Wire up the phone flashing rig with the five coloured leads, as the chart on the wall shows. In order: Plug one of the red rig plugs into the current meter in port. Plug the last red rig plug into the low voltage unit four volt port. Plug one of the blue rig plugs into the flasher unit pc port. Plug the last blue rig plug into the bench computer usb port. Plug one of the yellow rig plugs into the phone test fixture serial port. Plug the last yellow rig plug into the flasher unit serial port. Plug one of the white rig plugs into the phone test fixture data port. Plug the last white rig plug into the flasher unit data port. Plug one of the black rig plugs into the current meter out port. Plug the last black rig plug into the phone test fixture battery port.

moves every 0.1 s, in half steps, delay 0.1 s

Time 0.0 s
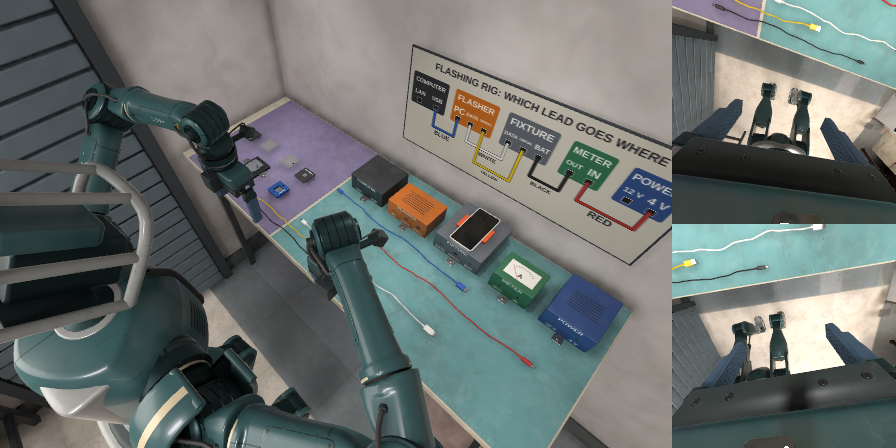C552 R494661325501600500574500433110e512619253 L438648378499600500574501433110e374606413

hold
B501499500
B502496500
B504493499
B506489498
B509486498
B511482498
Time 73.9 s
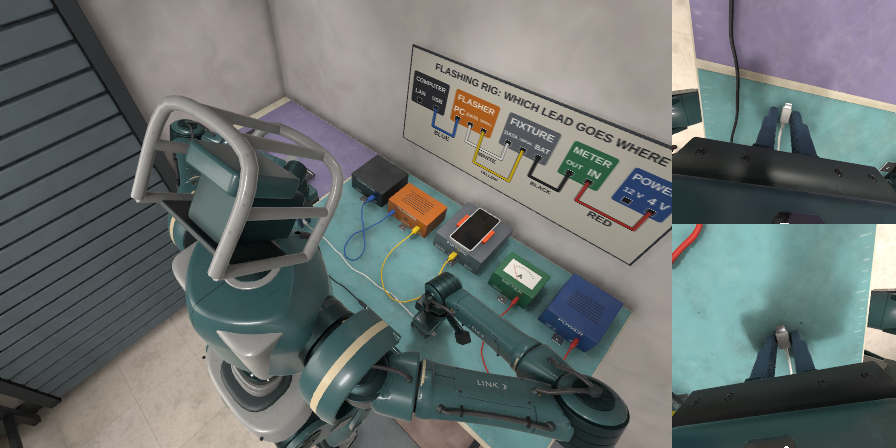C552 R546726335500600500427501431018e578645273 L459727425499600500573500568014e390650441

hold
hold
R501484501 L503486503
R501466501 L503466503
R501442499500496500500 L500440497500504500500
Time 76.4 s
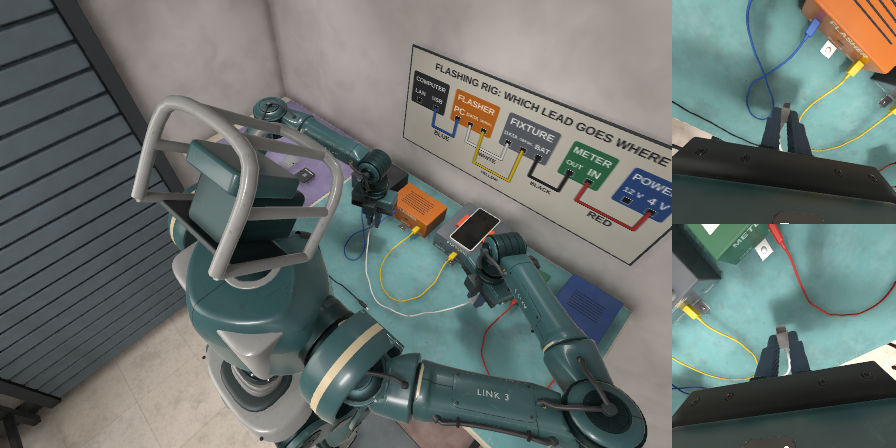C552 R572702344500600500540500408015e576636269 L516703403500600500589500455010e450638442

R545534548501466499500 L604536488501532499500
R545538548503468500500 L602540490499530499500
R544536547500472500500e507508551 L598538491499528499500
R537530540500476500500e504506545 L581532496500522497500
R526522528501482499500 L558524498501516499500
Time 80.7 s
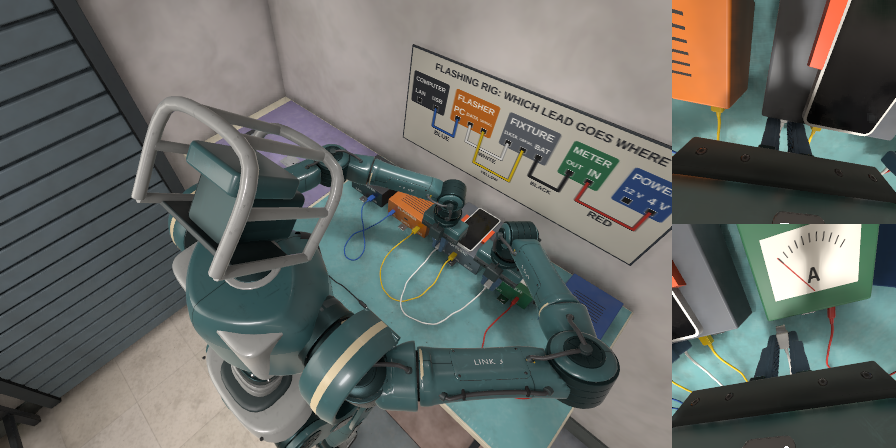C552 R587714360500600501568500427015e579640287 L560720395501600500569500427010e488653412

hold
L500500500500500500500
hold
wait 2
L499500499500500500511
hold
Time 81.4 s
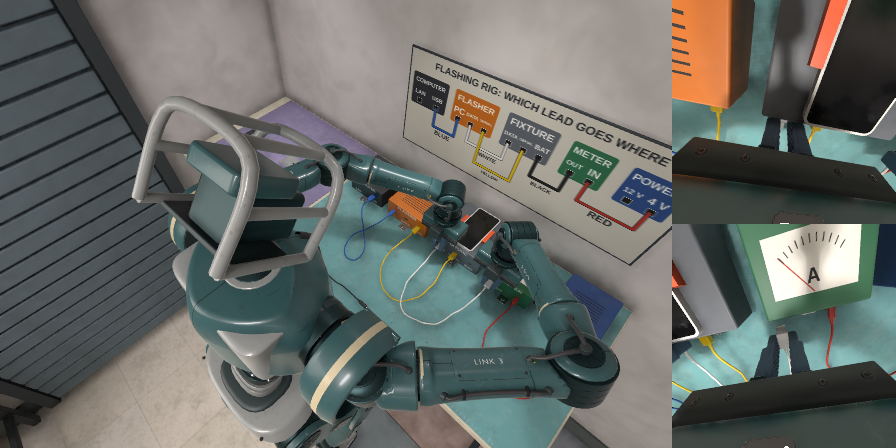C552 R587714360500600501568500427015e579640287 L560720395501600500569500427011e488653412

hold
hold
R499500501 L499498501
R487500512 L493490504499500501500
R472500526 L483478508
R455500545 L465470521499496501500
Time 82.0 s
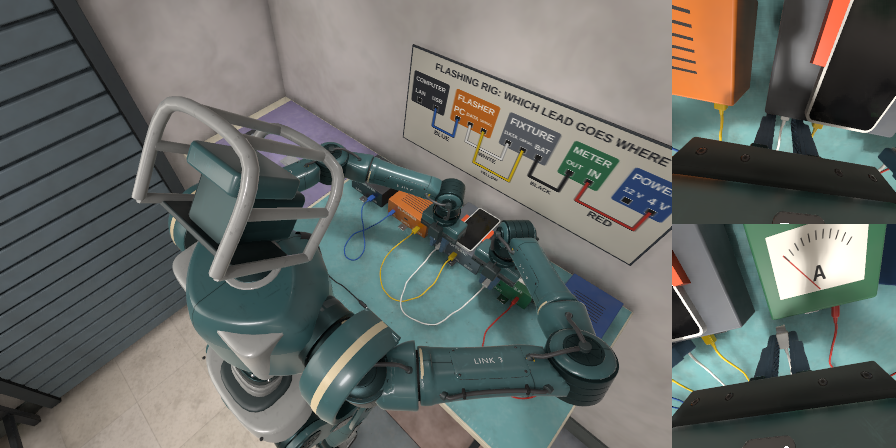C552 R585714361500600501568500427015e579640287 L559719395501600500569500427021e487652413

R441500563499498501500 L449468539500492503500
R432500571 L434476556500492503500
R431500573 L427488565499492501500
R431500572e482492580 L421494571500490500500
R432500571e477494581 L420496572500490500500
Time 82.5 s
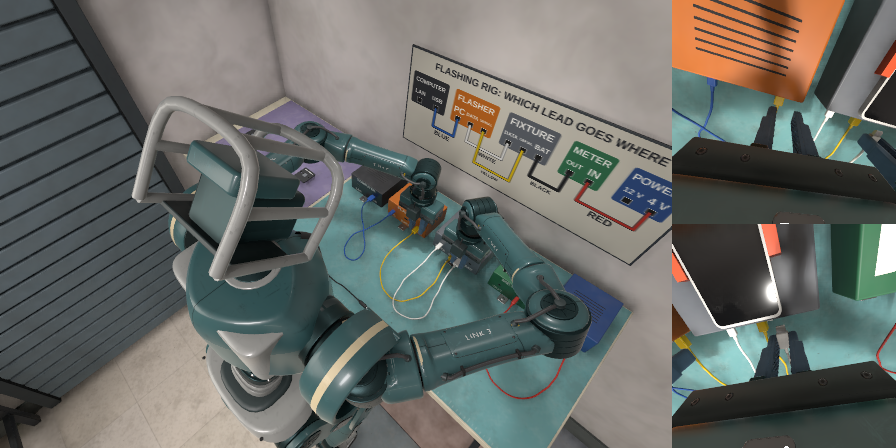C552 R568714378499600500569500428015e577641304 L543713408500600499574500432021e474648428

R432500571 L421496574500490500500
R432500571 L421498574499490501500
R432500571 L421498574500490503500
R432500571 L420496572501490501500
R443498559 L421496571501490501500
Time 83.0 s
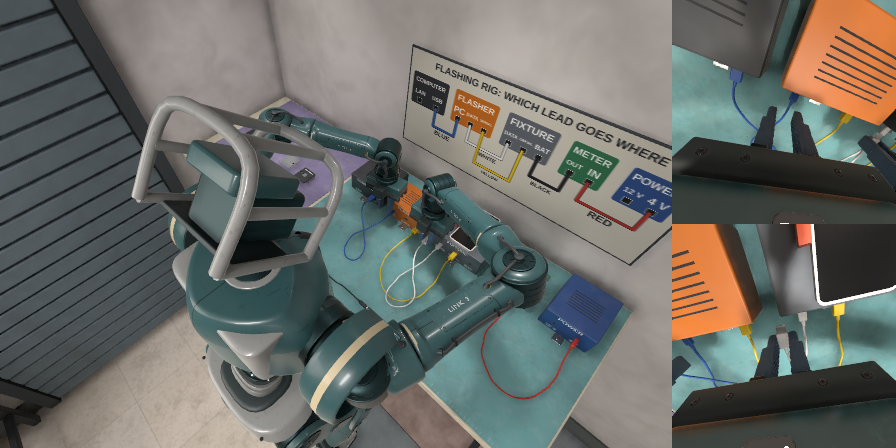C552 R550714398499600500569500427015e570641325 L521712427500600499580500439021e451646443

R456500544 L421498571500490500500
R476500525 L434498561499492501500
L452498545499494501500
L474498525501496501500
R501500499
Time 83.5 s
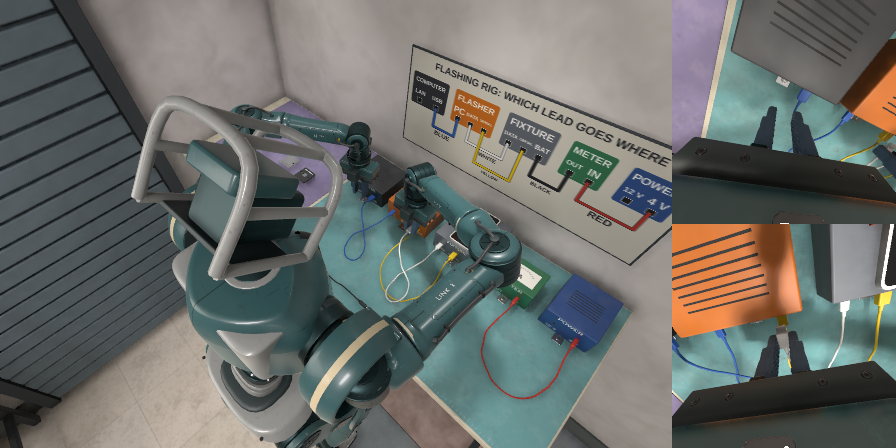C552 R542714406499600500569500427015e563642335 L504711442500600499584500446021e431646448

R500500500
L500500500
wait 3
R494502511499500499500
R485506525
R476514536
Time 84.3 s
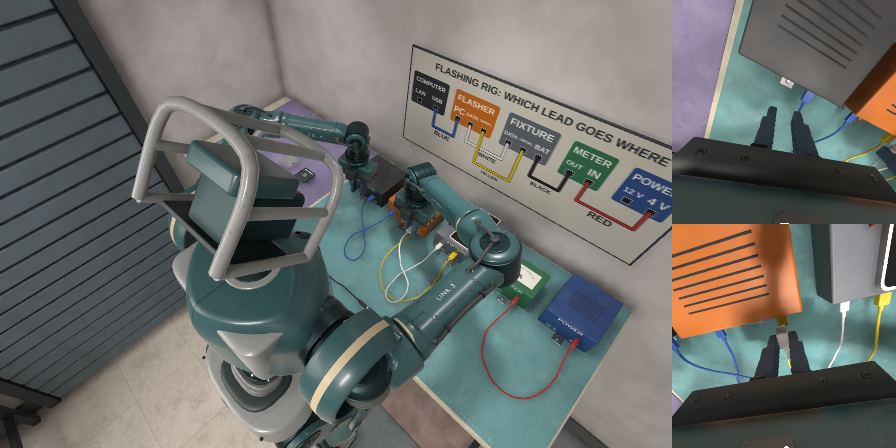C552 R542714406500600500569500427015e562642336 L503711443499600500584500446021e430646448

R474520540
R478522535501500499500
R485520525
R494512511
hold
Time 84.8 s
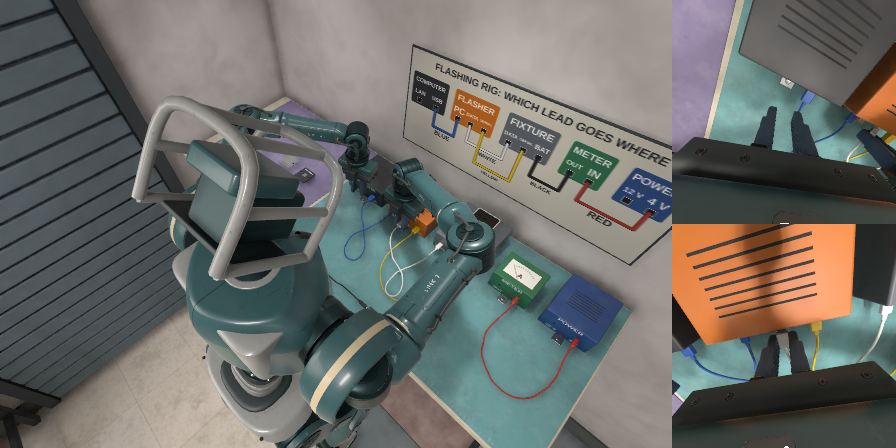C552 R536719415500600500569499428015e555646345 L503711443499600500584500446021e430646448

R500500500
hold
hold
R503500503
R505500506
R508500509
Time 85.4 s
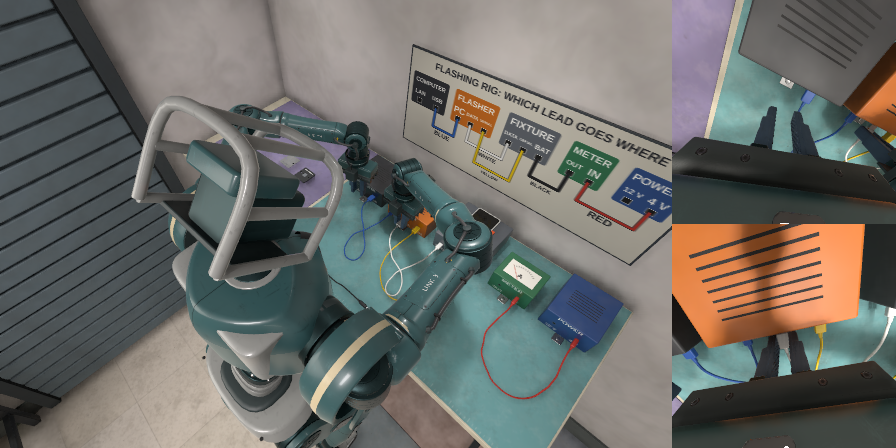C552 R536719416501600500569500427015e555647345 L503711443499600500584500446021e430646448

R510500510
R511500512
R514500512
R514500512
R514500512
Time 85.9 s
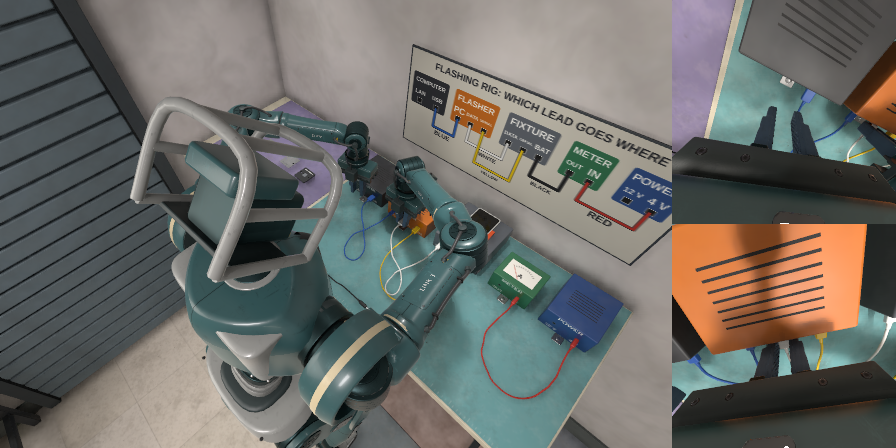C552 R538719417499600498569499428015e553648346 L503711442499600500584500446021e430646448

R514500512
R515500513
R516500515
R511500512
R512500513
